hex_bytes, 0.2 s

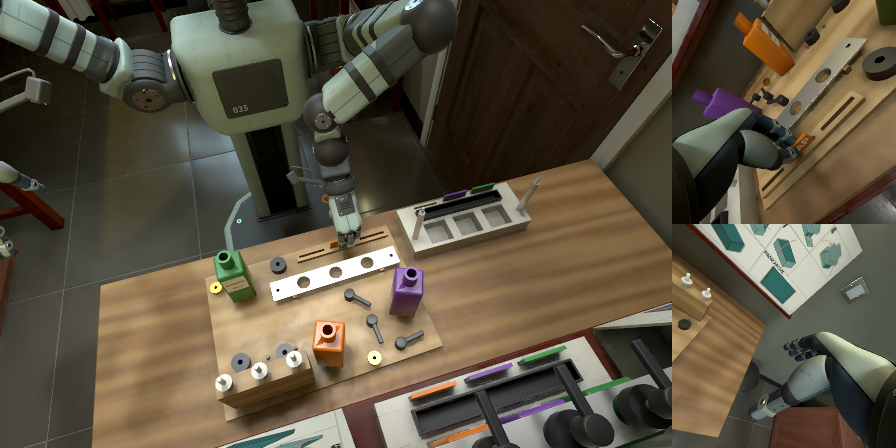R -420 398 270, 1 100 0, -1 0 -100, 81, tips 13 -10 103, 18 89 104, 3 90 105, -11 90 102. L -10 710 416, 0 100 0, -31 0 95, 0, tips 13 -34 104, 20 -46 105, 5 -47 105, -8 -34 54. Base. Camera 1536, -3 84 54, 100 3 0

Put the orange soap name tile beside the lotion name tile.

800800800800800800000800800800800800800800800800800800800800800800800800800FFF8007F27FA8008008008008008008007FF7EC800800800
